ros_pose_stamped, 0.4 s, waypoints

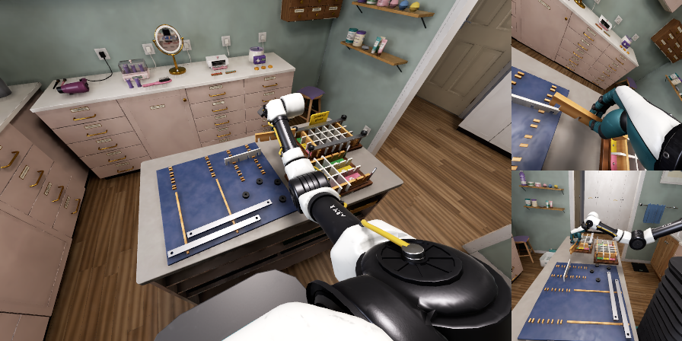R 650 -423 159, 4 -2 -100, 96 -27 5, 5, tips 15 37 124, 24 57 126, 7 58 125, -10 43 56, -22 42 51. Base. Head -26 48. Camera 65 -39 674, 60 -29 -75, -44 -90 0
pose: {position: {x: 0.6501, y: -0.4232, z: 0.1587}, orientation: {x: 0.796, y: 0.605, z: 0.012, w: 0.020}}
gripper: {position: 0.0050}
thumb: {thumb_x: 0.0148, thumb_y: 0.0371, thumb_z: 0.1242}
index: {index_x: 0.0241, index_y: 0.0568, index_z: 0.1257}
middle: {middle_x: 0.0066, middle_y: 0.0576, middle_z: 0.1249}
ring: {ring_x: -0.0100, ring_y: 0.0429, ring_z: 0.0559}
little: {little_x: -0.0220, little_y: 0.0420, little_z: 0.0509}
base: {forward: 0.0000, left: 0.0000, turn_left: 0.000}
head: {pan: -0.452, tilt: 0.838}

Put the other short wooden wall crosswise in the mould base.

pose: {position: {x: 0.5578, y: -0.5141, z: 0.1588}, orientation: {x: 0.920, y: 0.391, z: 0.008, w: 0.023}}
gripper: {position: 0.0000}
thumb: {thumb_x: 0.0168, thumb_y: 0.0519, thumb_z: 0.1191}
index: {index_x: 0.0222, index_y: 0.0479, index_z: 0.1224}
middle: {middle_x: 0.0057, middle_y: 0.0518, middle_z: 0.1225}
ring: {ring_x: -0.0101, ring_y: 0.0431, ring_z: 0.0558}
little: {little_x: -0.0216, little_y: 0.0421, little_z: 0.0508}
